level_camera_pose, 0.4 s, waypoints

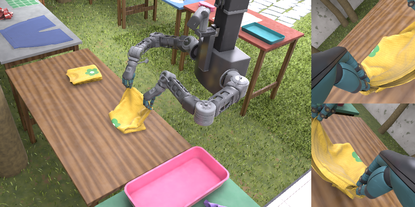R -96 1166 1589, 1 100 2, -43 3 -90, 0, tips 15 37 125, 21 51 126, 4 51 126, -12 47 121. L 37 1164 1396, 5 100 1, 96 -6 29, 0, tips 16 -40 125, 21 -51 126, 9 -53 126, -12 -47 122. Base. Camera 1335, 4 63 77, 100 -6 0
R476792647501600502457503410000t500500500i500500500m500500500r500500500 L509791599505600501596494529000t500500500i500500500m500500500r500500500 B500500500

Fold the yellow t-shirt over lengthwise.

R476791647t506546474i497472485m502484491r500501501 L509790598505600501596495529000t506455472i497528485m496514492r500499500
